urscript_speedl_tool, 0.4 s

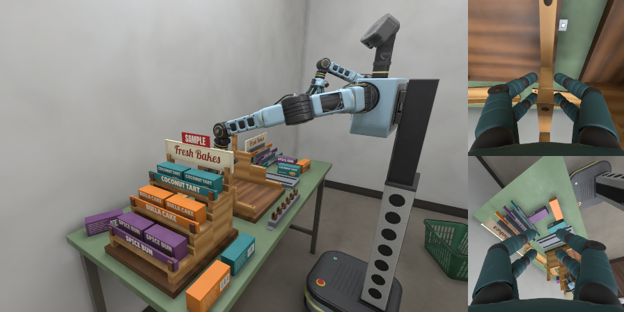R 504 123 1521, -21 97 -11, 47 0 -88, 29, tips 19 -22 131, 19 22 131, -19 23 131, -19 -23 131. L -84 405 959, -20 97 15, -54 2 -84, 24, tips 19 20 130, 19 -20 131, -19 -21 131, -19 19 131. Base. Camera 532, 0 31 95, 100 0 0

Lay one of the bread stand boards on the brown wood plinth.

speedl(in_tool([0.000, 0.000, 0.000, 0.00, 0.00, 0.00]), a=5) # right
rq_move(189) # right
set_thumb([0.000, 0.000, 0.000]) # right
set_index([0.000, 0.000, 0.000]) # right
set_middle([0.000, 0.000, 0.000]) # right
set_ring([0.000, 0.000, 0.000]) # right
speedl(in_tool([-0.005, 0.001, -0.020, 0.00, 0.00, 0.00]), a=5) # left
rq_move(186) # left
set_thumb([0.000, -0.003, 0.000]) # left
set_index([0.000, 0.000, 0.000]) # left
set_middle([0.000, 0.003, 0.000]) # left
set_ring([0.000, -0.002, 0.000]) # left
set_base([0.000, 0.000, 0.000])
